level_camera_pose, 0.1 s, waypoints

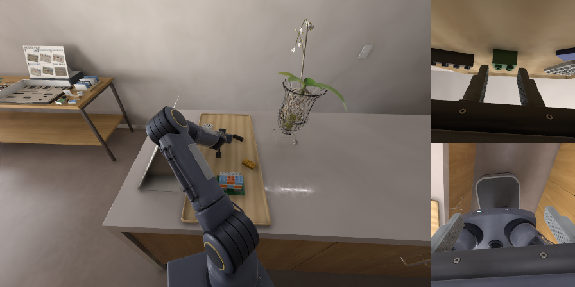R 404 233 -63, 0 100 0, 24 0 -97, 110. L 50 638 722, 20 57 79, -97 -1 25, 38. Base. Head 76 44. Camera 679, 0 70 72, 100 0 0
R601558234500600500524500403110 L512659431520557579403499525038 B500500500 E500500

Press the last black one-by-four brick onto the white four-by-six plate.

L514656431527565571407499535037 E497499
